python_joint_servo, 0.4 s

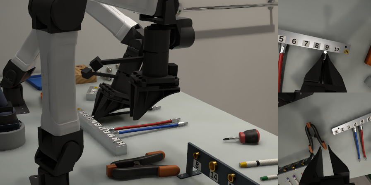R joints 19 0 105 76 90 23, 266 -209 920, -3 0 -100, 7 100 0, 21. L joints 38 35 90 75 78 44, 256 66 821, -39 3 -92, -13 99 9, 10. Camera -98 -1124 1278, 36 88 -30, 93 -37 2
right.servo_j([0.334, -0.003, 1.839, 1.329, 1.563, 0.404])
right.gripper.move(0.021)
left.servo_j([0.658, 0.608, 1.571, 1.303, 1.360, 0.767])
left.gripper.move(0.010)

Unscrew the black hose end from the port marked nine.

left.servo_j([0.669, 0.633, 1.529, 1.341, 1.377, 0.769])
left.gripper.move(0.025)
